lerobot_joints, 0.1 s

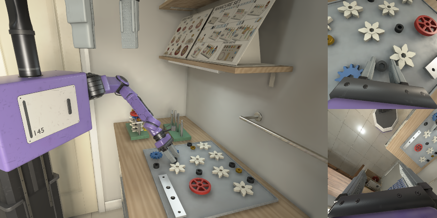R joints 157 -1 16 49 48 -139 67, 508 -166 581, 0 0 -100, 0 100 0, 94. L joints 107 107 35 124 19 33 41, 415 414 28, 64 -3 -77, -5 -100 0, 39. Torso joints 834. Base. Camera 702 -416 572, -37 88 -30, 92 39 1
{"right_j1.pos": 157.3, "right_j2.pos": -1.0, "right_j3.pos": 15.6, "right_j4.pos": 49.2, "right_j5.pos": 48.0, "right_j6.pos": -139.2, "right_j7.pos": 66.5, "right_grip.pos": 100, "left_j1.pos": 106.7, "left_j2.pos": 106.7, "left_j3.pos": 35.1, "left_j4.pos": 124.3, "left_j5.pos": 19.2, "left_j6.pos": 33.4, "left_j7.pos": 40.9, "left_grip.pos": 42, "t1.pos": 834.1, "forward.pos": 0.0, "left.pos": 0.0, "turn_left.pos": 0.0}

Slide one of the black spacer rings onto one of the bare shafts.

{"right_j1.pos": 157.3, "right_j2.pos": -1.0, "right_j3.pos": 15.6, "right_j4.pos": 49.2, "right_j5.pos": 48.0, "right_j6.pos": -139.2, "right_j7.pos": 66.5, "right_grip.pos": 100, "left_j1.pos": 106.7, "left_j2.pos": 106.7, "left_j3.pos": 35.1, "left_j4.pos": 124.4, "left_j5.pos": 19.2, "left_j6.pos": 33.4, "left_j7.pos": 40.9, "left_grip.pos": 0, "t1.pos": 834.1, "forward.pos": 0.0, "left.pos": 0.0, "turn_left.pos": 0.0}
